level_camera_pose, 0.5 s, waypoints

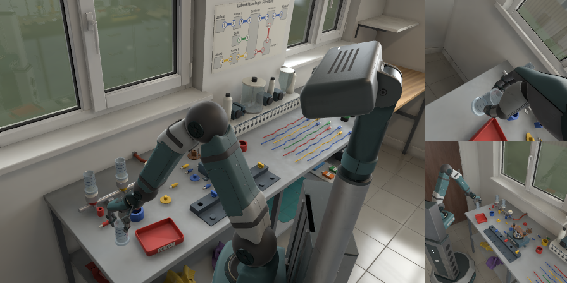R -269 890 863, 0 100 0, -85 0 52, 36, tips 15 21 124, 21 71 125, 4 72 125. Base. Camera 1025, 3 53 85, 100 -5 0
R433722466500600500415500552036t500500500i500500500m500500500 B500500500

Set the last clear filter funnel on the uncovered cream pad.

R436711510500600500433500574021t501511498i500493499m500497500
